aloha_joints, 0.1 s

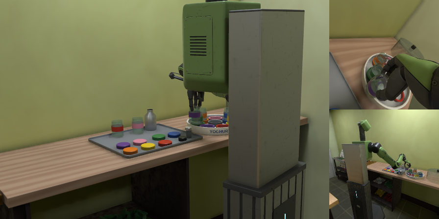R joints 24 36 86 -97 64, 524 -493 124, 0 0 -100, 26 -96 0, 43, tips 15 17 124, 24 75 125, 6 75 125, -10 43 55. Torso joints 796. Base. Camera -599 920 496, 67 -72 -21, -74 -68 -3
[0.419, 0.628, 1.508, -1.686, 1.113, 0.45, 0.015, 0.017, 0.124, 0.024, 0.075, 0.125, 0.006, 0.075, 0.125, -0.010, 0.043, 0.055, 0.796, 0.000, 0.000, 0.000]

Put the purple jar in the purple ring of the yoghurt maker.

[0.402, 0.669, 1.492, -1.748, 1.248, 0.30, 0.017, 0.038, 0.120, 0.023, 0.064, 0.123, 0.006, 0.064, 0.122, -0.010, 0.043, 0.055, 0.796, 0.000, 0.000, 0.000]
